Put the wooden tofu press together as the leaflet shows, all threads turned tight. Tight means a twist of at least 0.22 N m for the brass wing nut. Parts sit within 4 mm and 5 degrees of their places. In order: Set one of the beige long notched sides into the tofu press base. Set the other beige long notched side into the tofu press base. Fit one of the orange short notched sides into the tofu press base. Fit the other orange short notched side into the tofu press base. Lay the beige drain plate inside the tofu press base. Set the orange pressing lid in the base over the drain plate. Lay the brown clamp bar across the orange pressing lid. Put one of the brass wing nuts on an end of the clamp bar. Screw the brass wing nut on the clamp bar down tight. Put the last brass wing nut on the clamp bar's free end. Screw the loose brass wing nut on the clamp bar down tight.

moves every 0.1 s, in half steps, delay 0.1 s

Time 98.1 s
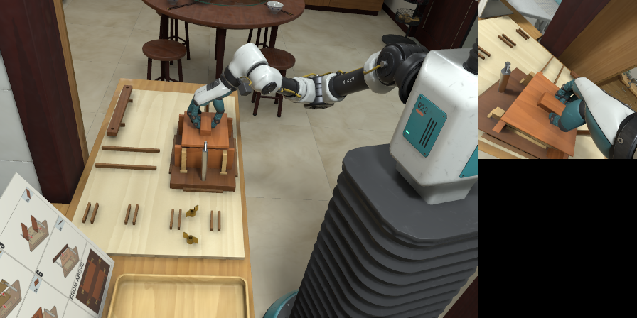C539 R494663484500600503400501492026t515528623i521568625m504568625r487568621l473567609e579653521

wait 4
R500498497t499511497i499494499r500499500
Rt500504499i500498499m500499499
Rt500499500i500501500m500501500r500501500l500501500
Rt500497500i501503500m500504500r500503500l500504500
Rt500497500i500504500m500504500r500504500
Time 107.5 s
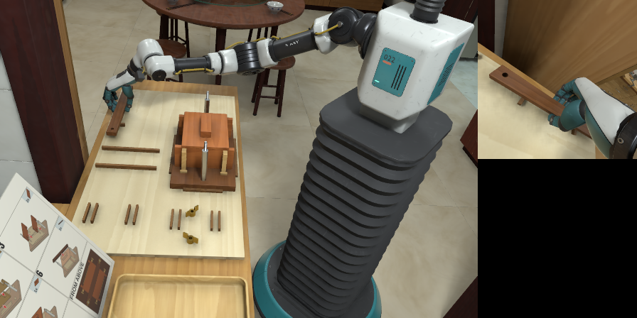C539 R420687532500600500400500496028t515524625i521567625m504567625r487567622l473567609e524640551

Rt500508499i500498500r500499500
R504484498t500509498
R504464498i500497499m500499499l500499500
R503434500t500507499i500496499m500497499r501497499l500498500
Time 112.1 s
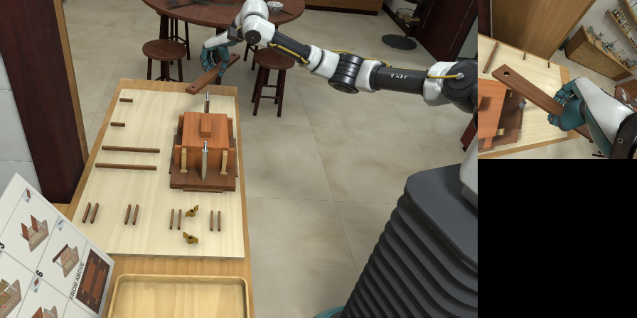C539 R499644531501600501410500543027t516525625i521567625m504567625r487566621l473563609e596625504

B504520486
B502510493
hold
hold
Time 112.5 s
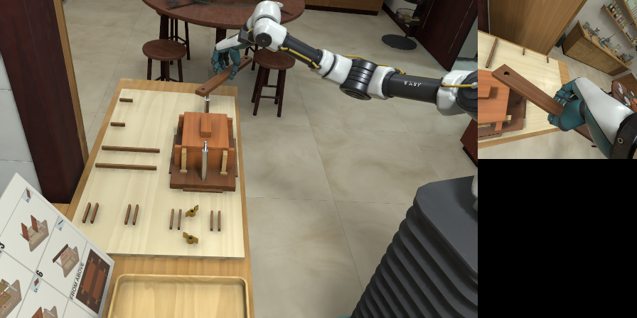C539 R505644529501600500411500546027t516525625i521567625m504567625r487566621l473563609e600625501

hold
hold
Rr501500500
hold
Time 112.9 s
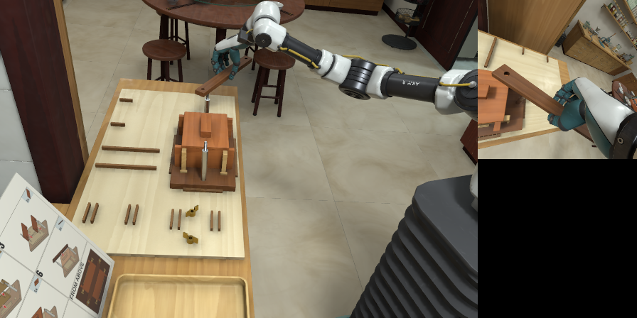C539 R505645530501600500411501546027t516525625i521567625m504567625r487566621l473563609e600625501

hold
hold
hold
hold
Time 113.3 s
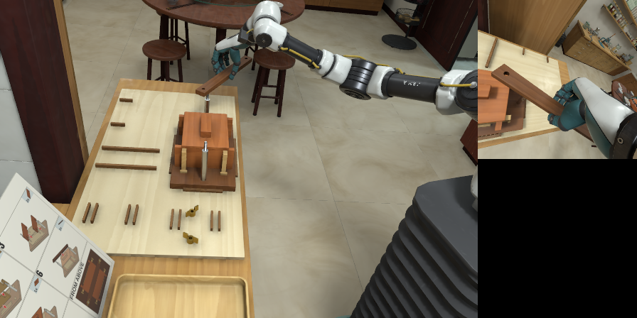C539 R505645530501600500411501546027t516525625i521567625m504567625r488566622l473563609e600625501

R498496472500490500500
R490498441500480500500
R482500411500470500500
R475502394500464500500
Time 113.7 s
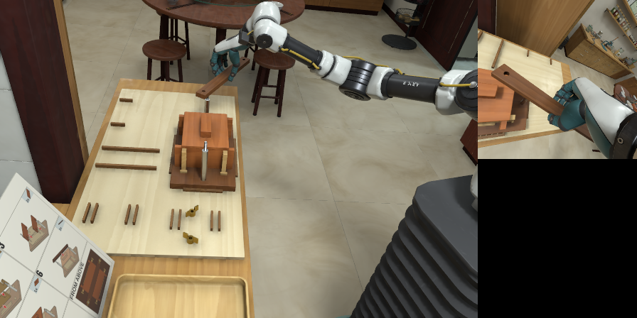C539 R503645523501600500408501538027t516526625i521567625m504567625r488566622l473563609e599627499

R473502384500460500500
R473502382500458500500
R474500383500458500500
R476502390499462502500
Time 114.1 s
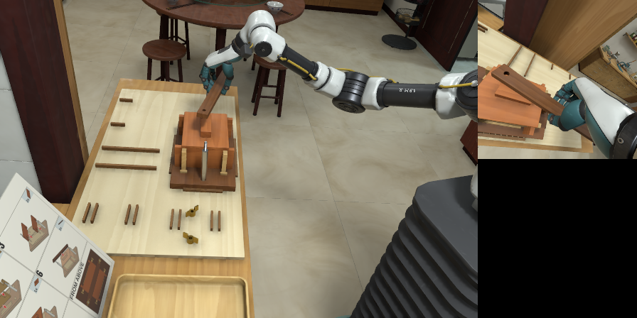C539 R497646501501600501401501512027t516526625i521567625m504567625r488566622l473563609e592633489

R481510412499470502500
R489516443500480500500
R497512473500490500500
hold
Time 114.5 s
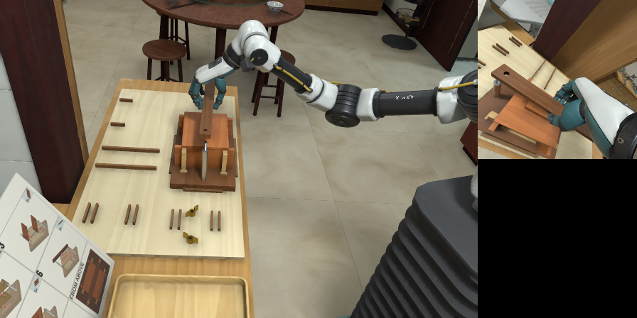C539 R493649485501600501400501493027t516526625i521567625m504567625r488566622l473563609e588637481

hold
hold
hold
R504496493498500499500
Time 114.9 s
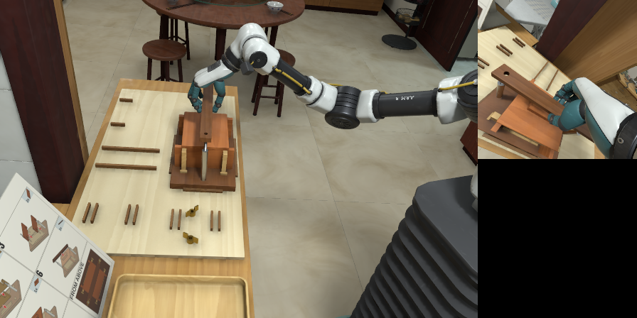C539 R493649485500600501400500493027t516526625i521567625m504567625r488566622l473563609e588637481

R505498488498498496500
R503502490
R502506494
R503506497
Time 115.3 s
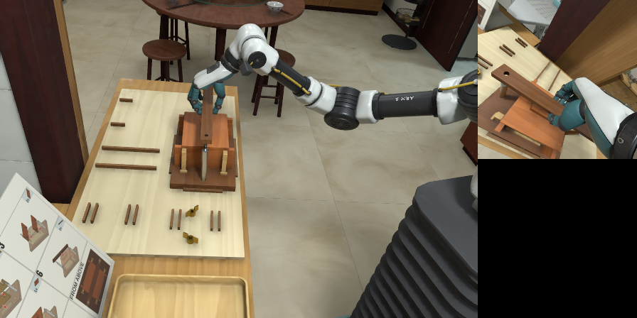C539 R493650484502600500400502492027t516526625i521567625m504567625r488566622l473563609e588637480

R504504498
hold
R501498498
R503498497
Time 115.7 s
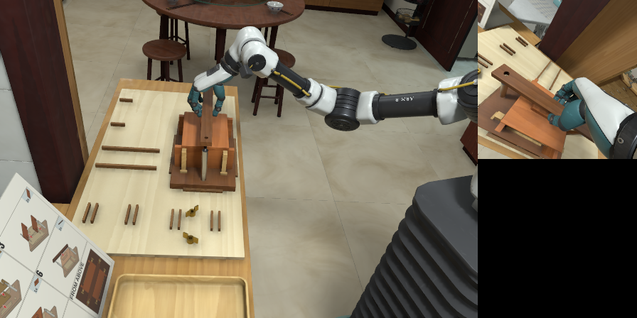C539 R494652484502600500400502492027t516526625i521567625m504567625r488566622l473563609e588638480

hold
R507498498
R506498500
R504498501
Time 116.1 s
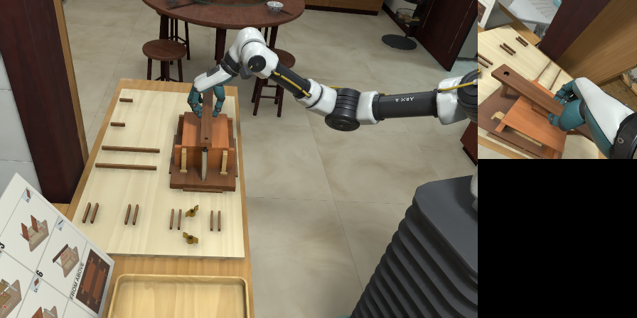C539 R494652484502600500400502492027t516526625i521567625m504567625r488566622l473563609e589638481

R502498501t499507498i499496499m501498499r499500500
R503500500
R503502497
hold
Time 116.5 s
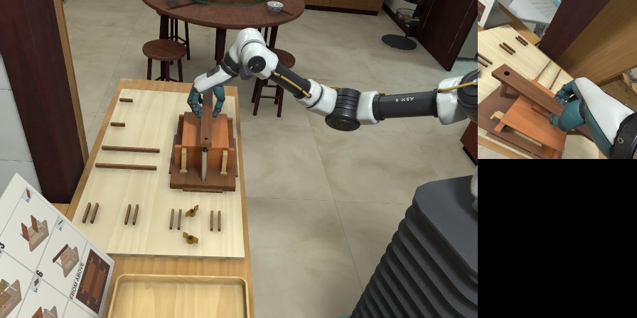C539 R494653484502600500400502492027t515526624i520567625m504567625r487567622l473563609e589639481

hold
hold
R503504497500500503500
R504512495502500504500
R505518497
